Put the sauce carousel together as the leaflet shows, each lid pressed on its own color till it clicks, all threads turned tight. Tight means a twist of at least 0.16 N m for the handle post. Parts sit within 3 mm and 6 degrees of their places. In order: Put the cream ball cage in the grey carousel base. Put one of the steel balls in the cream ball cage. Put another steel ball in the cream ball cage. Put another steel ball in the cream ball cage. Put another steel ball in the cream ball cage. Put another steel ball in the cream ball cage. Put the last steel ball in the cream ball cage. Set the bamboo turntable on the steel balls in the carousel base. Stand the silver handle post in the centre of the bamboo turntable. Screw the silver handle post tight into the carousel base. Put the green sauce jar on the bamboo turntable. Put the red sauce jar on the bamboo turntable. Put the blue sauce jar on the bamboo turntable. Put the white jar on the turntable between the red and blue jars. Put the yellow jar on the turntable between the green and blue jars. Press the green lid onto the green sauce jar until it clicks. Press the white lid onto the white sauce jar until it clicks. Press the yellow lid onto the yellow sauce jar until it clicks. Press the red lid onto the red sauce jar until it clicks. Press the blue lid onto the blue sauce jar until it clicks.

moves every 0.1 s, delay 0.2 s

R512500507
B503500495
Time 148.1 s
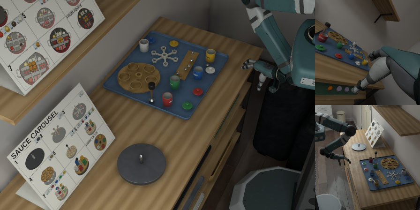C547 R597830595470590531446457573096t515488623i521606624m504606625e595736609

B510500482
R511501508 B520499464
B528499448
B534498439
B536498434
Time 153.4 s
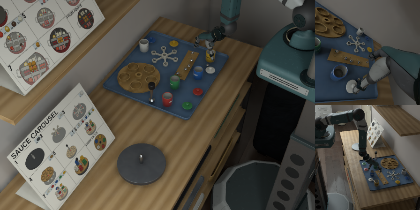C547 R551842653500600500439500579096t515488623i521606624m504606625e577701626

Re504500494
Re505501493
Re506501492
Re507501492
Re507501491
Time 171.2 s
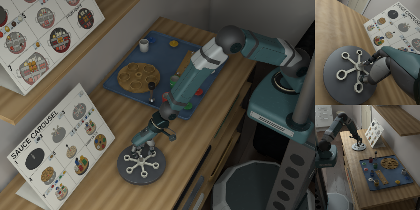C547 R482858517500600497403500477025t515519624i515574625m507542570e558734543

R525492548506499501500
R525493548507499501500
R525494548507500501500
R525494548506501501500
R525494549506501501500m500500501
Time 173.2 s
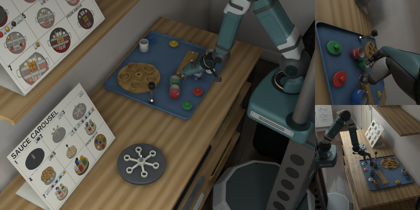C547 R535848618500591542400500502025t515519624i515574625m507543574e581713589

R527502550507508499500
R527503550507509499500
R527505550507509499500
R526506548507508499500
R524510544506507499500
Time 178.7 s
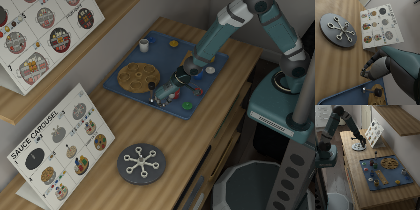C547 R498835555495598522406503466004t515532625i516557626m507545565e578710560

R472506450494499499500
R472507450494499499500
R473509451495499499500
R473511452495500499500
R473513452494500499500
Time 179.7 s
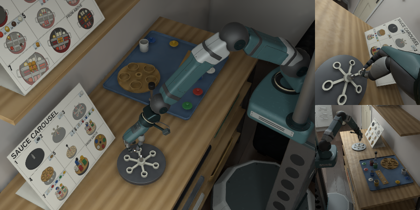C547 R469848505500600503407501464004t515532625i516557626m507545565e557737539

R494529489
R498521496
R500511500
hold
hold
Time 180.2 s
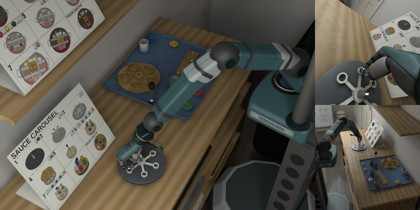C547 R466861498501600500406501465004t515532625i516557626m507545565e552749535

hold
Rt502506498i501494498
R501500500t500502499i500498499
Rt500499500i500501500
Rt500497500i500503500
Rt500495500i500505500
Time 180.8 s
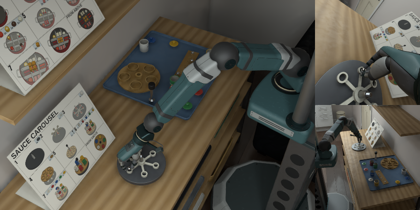C547 R466861499500600500406500465005t515531625i516558626m507545565e552749535

R500499501t500485499i499518499m500498503
R500492501t500489500i499515500m500498504
R501482502t500494500m500500503
R504470507500501500500i500502500m499501506
R507461515500502500500m499501506
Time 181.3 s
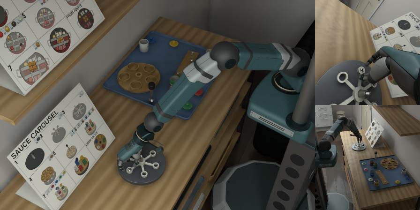C547 R466859499500600500406500465025t515519624i515574626m507543568e553746535

R511460526500503500500
R515465535500505500500m500500502
R518472542500506500500
R519478546500507499500
R520483549500508499500
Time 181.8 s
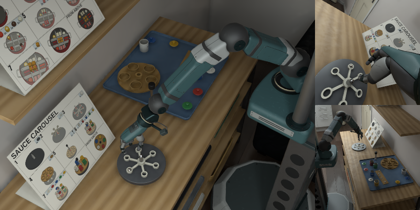C547 R472841511499600500404499471025t515519625i515575626m506544574e562727544

R521488550500508499500
R521491551501508500500
R521494552501509500500
R521496552500509499500
R521498552500510499500
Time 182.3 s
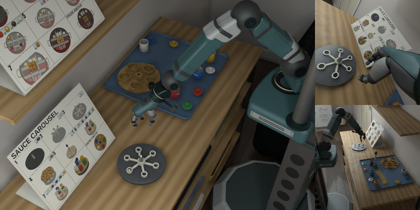C547 R483833537499600500401499485025t515519625i515575626m506544574e571716555

R522500552500510499500
R522501553501510500500
R522502553501511500500
R521503553500511500500
R521504553500512499500
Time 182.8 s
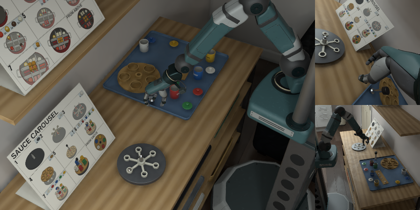C547 R494833563499600500400499504025t515519625i515575626m506544574e578710565

R522505553500512499500
R522505553501512500500
R522506553501512500500
R522507553500512500500
R522508553500513500500
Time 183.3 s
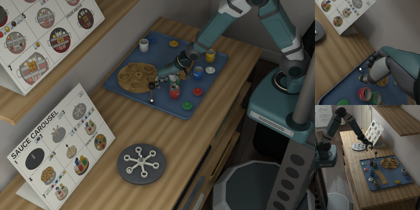C547 R506835590500600500403500526025t515519625i515575626m506544574e582709575

R522509553500513500500
R522509553501512500500
R523510552501512500500
R523511552500512500500
R522512552500512499500
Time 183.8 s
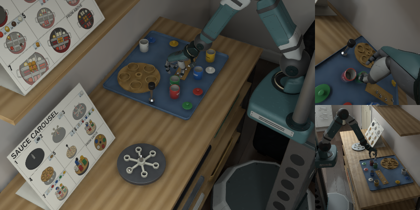C547 R517840617500600500412500547025t515519625i515575626m506544574e583711587

R522512552500512500500
R523513551501512500500
R523515550501511500500
R521516546501510500500
R518517539500509500500
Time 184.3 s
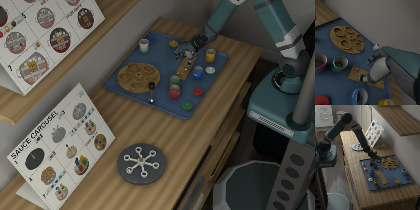C547 R528846643500600500425500566025t515519625i515575626m506544574e584717601

R513517527500506500500
R507516514
R503510506
hold
R501500500500500500500
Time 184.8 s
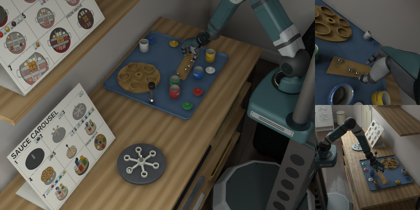C547 R534855657500600500432500574025t515519625i515575626m506544574e583724610

R501500500
R500502500t500506500i500494500
R500509498
R500517497t500506500i500494500
R500520497t500505500i500494500
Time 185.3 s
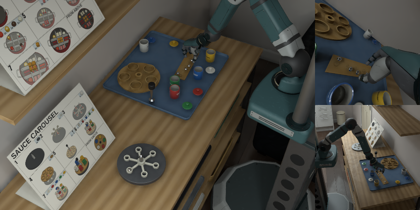C547 R535857657500600500432500574019t515523625i515571626m506544574e583725610

R500520498t500505500i500494500
R500515500t500505500i500494500
R500509500t500505500i500494500
R500504500t500505500i501494500
Rt500505500i501493500
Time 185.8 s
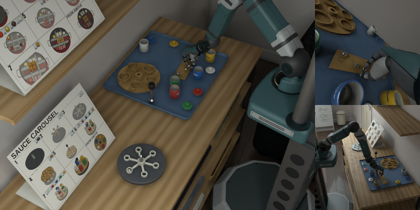C547 R535865657500600500432500574008t515530625i515562626m506544574e579731614

Rt500505500i501492500
Rt500502499i500495498
Rt500506498i501492497m500500498
Rt501508497i502491496m500500497
Rt501509497m500500497
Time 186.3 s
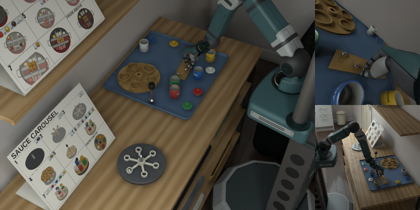C547 R534865657500600500432499574004t515533625i516559626m506544574e579731614

Rt501508498m500500497
Ri501491498m500500497
hold
Rm500500497
hold
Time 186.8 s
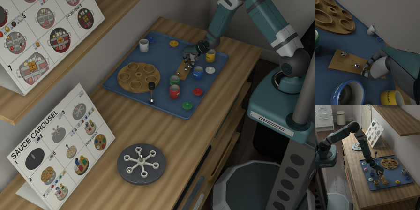C547 R534865657500600500432499574003t515533625i516559626m506544569e579731614

R501496498m500500497
R500488497500499499500
R497477490500497500500
R493469479500496500500
R489469467500493500500
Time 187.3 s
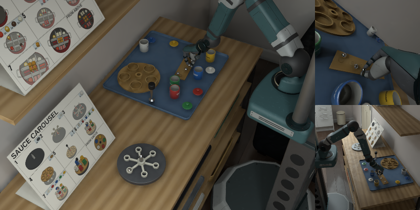C547 R534860655500600500431500572004t515533625i516558626m506544566e581727611

R486474458500491500500
R484479453499490500500
R483483450499489500500
R483486449499488500500
R482489448500488500500
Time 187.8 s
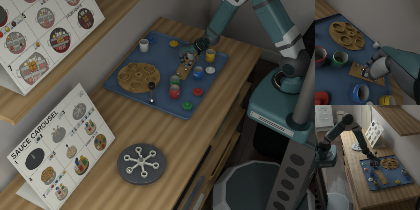C547 R527847633500600501420500560004t515533625i516558626m506544565e583715596

R482491447499487500500
R481492447499487500500
R482493447499487500500
R482494446499487500500
R481495445500486500500
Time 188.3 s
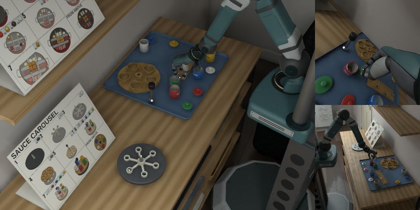C547 R519842607500600501408500540004t515533625i516558626m506544565e582711583

R481496445500486500500
R482497446499487500500
R482498446499487500500
R482499445499487500500
R482500445499487500500
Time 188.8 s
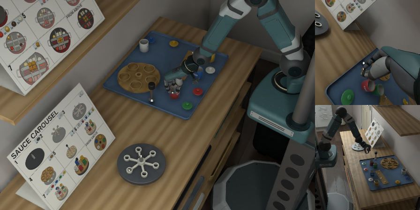C547 R509840579500600501401500516004t515533625i516558626m506544565e579710571

R482500445499488501500
R483501445499488501500
R483502446499488500500
R483503446500489500500
R483504446499489500500
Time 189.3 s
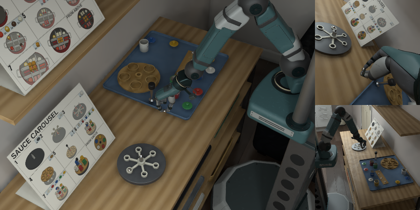C547 R500840552500600500400500494004t515533625i516558626m506544565e574713559

R483504446499489500500
R483506446499490501500
R484507447499490501500
R484509447500491500500
R484511448500491500500
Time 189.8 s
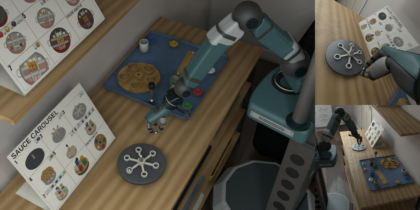C547 R491843524500600500403500475004t515533625i516558626m506544565e568720548

R484514449499492501500
R485518451499493501500
R488523458499494500500
R491527469500496500500
R495525482
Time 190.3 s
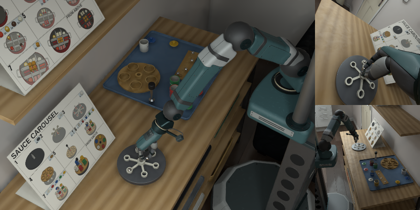C547 R483852498500600500408501461004t515533625i516558626m506544565e561733535

R498521492499499501500
R500512498
hold
R500500501
hold
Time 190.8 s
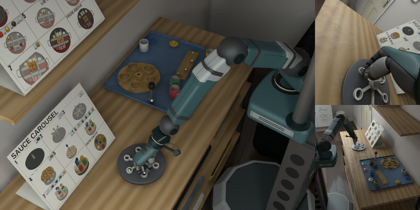C547 R481861493500600500409500459004t515533625i516558626m506544565e558740532

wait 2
R501500500t501506499i501495499
R501501500t500501500i500499500
R500501500t500498500i500501500
Rt500496500i500503500
Rt500494499i499508499m500500501
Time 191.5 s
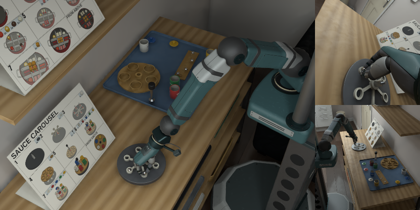C547 R482861493500600500409500459005t515532625i516560627m506544565e557741532

R500498500t500486499i499517498m500501503
R500491501t500490500i499513499m500500504
R501483504t500494500m500500504
R504474513500502500500i500501500m500499505
R507468524500504500500m500499505
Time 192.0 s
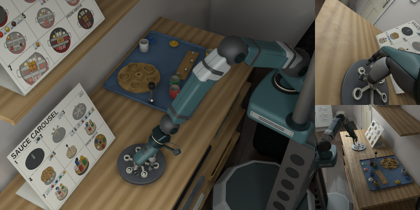C547 R482858494500600500409500459025t515519625i515575625m506544569e559738532

R510470536500505500500m500500503
R512476545500507500500
R512482550500508499500
R513487552500509499500
R513491553501509499500
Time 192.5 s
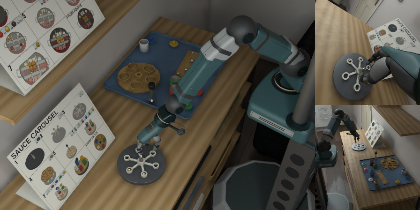C547 R487844513499600500405499470025t515519624i515574625m506544574e566723543

R513493554501509500500
R514495555500510500500
R514497555500511500500
R513498555500511499500
R513499555501511499500
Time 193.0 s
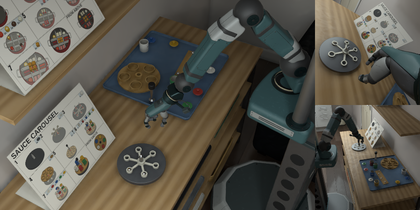C547 R494840541499600499401499487025t515519624i515574625m506544574e572715555

R514500555501511500500
R514501556501512500500
R514502556500512499500
R514502555500512500500
R514503556501512500500
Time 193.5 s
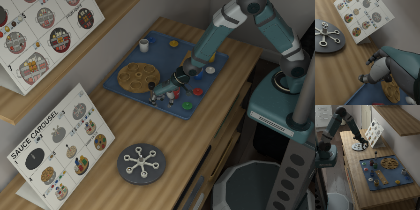C547 R501840569500600500400500509025t515519624i515574625m506544574e575712567

R514504556501513500500
R514505556500513500500
R515505555500513500500
R515506555501512500500
R515507556501512500500
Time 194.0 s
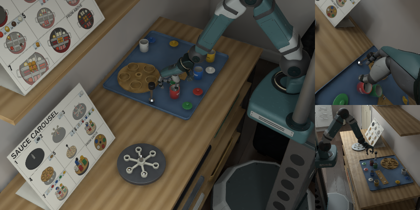C547 R509843597500600500405500532025t515519624i515574625m506544574e577713579

R515508556500512499500
R515508555500512500500
R515510554500512500500
R514511553501511500500
R514512549501510500500
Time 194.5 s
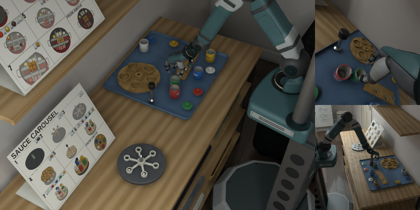C547 R516847625500600500415500552025t515519624i515574625m506544574e578717592

R512513543500509500500
R509515529500506500500
R505516516
R503510506501501500500
hold
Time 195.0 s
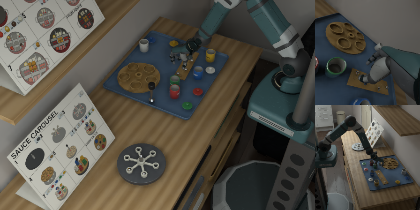C547 R521855643500600500422500563025t515519624i515574625m506544574e577724603

R501500501
hold
R499501500t500505500i500496500
R498509498500499500500
R498517496t500505500i500496500
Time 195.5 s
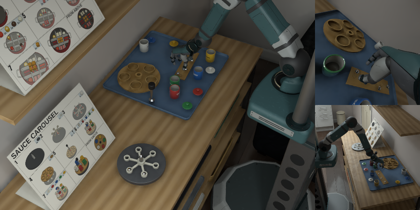C547 R521856644500600500423500563024t515520624i515574625m506544574e576725603

R498521497t500504500i500496500
R499519499t500504500i500496500
R500515499t500504500i500496500
R500509500t500504500i500495500
R500504500t500504500
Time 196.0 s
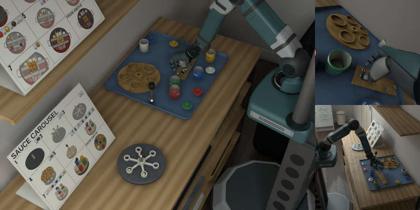C547 R520865643500600500422500563014t515527624i515568625m506544574e572731606

Rt500504500i500495500
Rt500505500i500495500
Rt500506500i501495500
Rt500506500i501495500
Rt500507500i500500499
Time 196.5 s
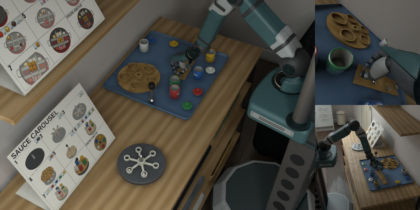C547 R520865643500600500422500563006t515531625i515561626m506544574e572732606

Rt500508499i500501499
Rt500505498i500495499
Rt501508497i501490498m500500498
Rm500500497
Rm500500497
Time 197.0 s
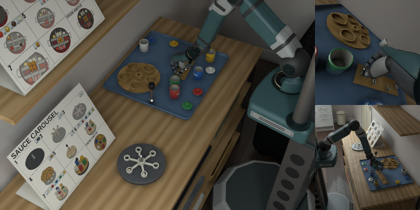C547 R520865643500600500422500563003t515534625i515561626m506544573e572732606

Rm500500497
Rm500500497
R500498500
R500490499m500500497
R499479495500499500500t500505498i501494498m500500497
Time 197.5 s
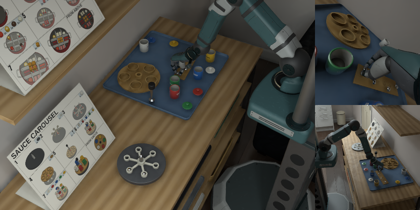C547 R520865643500600500422500563003t515534625i516560626m506544569e572732606

R498467487500497500500t500505499i501495499
R496463476500495500500m499500500
R492466463500492500500m500500501
R490473454500490500500i501494498
R489480449500489500500
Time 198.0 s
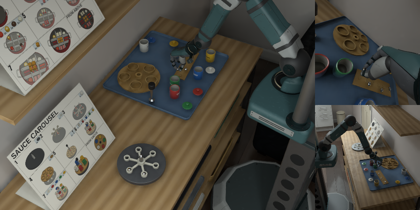C547 R518850633500600500418500557004t515534625i516560626m506544567e577719596

R489486447499489500500t501506498
R489490445499488500500t501507498i501493498
R488493444499487500500t501508498
R488496443500487500500i501492498m500500499
R488498443499487500500m500500498
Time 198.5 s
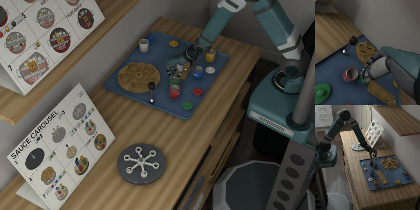C547 R513842606500600501407500538004t515534625i516560626m507544567e579712582

R488500443499487500500
R488501442499487500500
R488503442500486500500
R488504442500486500500
R489505442499487500500
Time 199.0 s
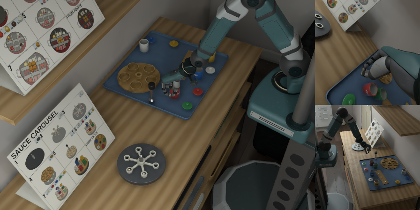C547 R507842577500600501401500514003t515533625i516559626m507544565e576712570

R489506442499488500500
R489507442499488500500
R489507443500488500500
R489508443500488501500
R490509443500488501500
